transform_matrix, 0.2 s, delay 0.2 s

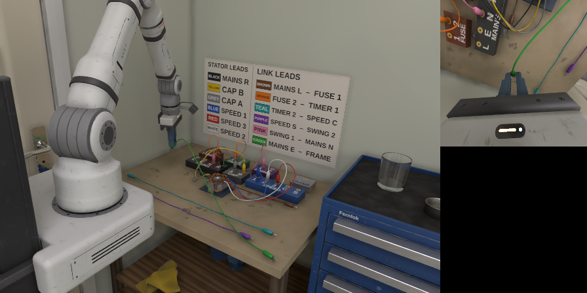R 554 189 130, 11 6 -99, -91 -39 -13, 11. Base. Camera -376 -642 602, 78 52 -36, 56 -82 3
matrix: 0.395 -0.912 0.114 0.554 -0.919 -0.391 0.058 0.189 -0.008 -0.127 -0.992 0.130; gripper: 0.011
base: 0.000 0.000 0.000

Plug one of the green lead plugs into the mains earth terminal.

matrix: 0.475 -0.853 0.215 0.629 -0.834 -0.514 -0.199 0.163 0.280 -0.085 -0.956 0.123; gripper: 0.000
